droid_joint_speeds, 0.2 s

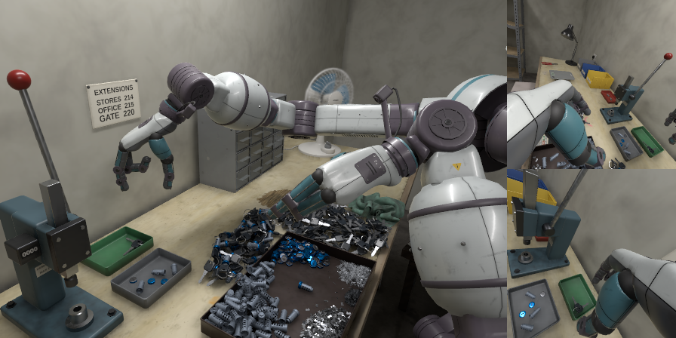R joints 113 45 -60 84 56 -81 40, 932 -308 952, 0 3 -100, 99 -13 -1, 51, tips 22 9 153, 22 107 155, 9 54 93. L joints 86 18 -38 136 13 -113 105, 680 -12 1025, 48 -58 -66, -78 -63 -2, 49, tips 21 -11 153, 21 -106 155, 8 -55 93. Torso joints 285. Camera 882 465 1290, -25 -89 -38, -97 26 3

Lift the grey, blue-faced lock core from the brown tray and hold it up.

[0.05, -0.09, -0.01, -0.25, 0.08, -0.04, -0.15, 0.67, 0.000, 0.016, 0.000, 0.000, -0.024, 0.001, 0.000, 0.000, 0.000, 0.64, 0.46, -0.81, -0.01, 0.66, -0.10, 0.93, 0.67, 0.006, -0.032, 0.005, 0.003, 0.030, 0.009, 0.000, -0.003, -0.007, -0.001]
